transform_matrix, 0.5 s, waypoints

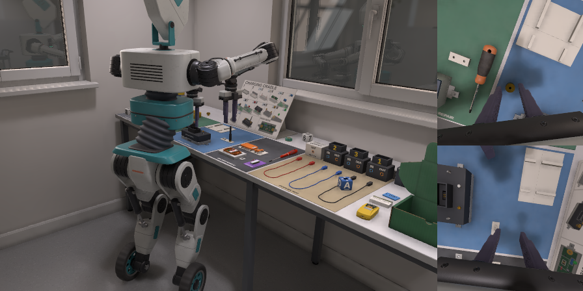R 434 -174 100, 0 0 -100, 91 -41 0, 48. L 437 67 40, 0 0 -100, 10 -100 0, 42. Base. Camera -1330 -955 614, 85 41 -32, 44 -90 2
right matrix: 0.413 0.911 0.003 0.434 0.911 -0.413 0.001 -0.174 0.003 0.003 -1.000 0.100; gripper: 0.048
left matrix: 0.995 0.098 0.000 0.437 0.098 -0.995 0.001 0.067 0.000 -0.001 -1.000 0.040; gripper: 0.042
base: 0.000 0.000 0.000

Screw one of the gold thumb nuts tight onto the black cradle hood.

right matrix: 0.414 0.910 0.005 0.434 0.910 -0.414 0.001 -0.173 0.003 0.004 -1.000 0.100
left matrix: 0.995 0.098 0.001 0.438 0.098 -0.995 0.001 0.067 0.001 -0.001 -1.000 0.022; gripper: 0.017
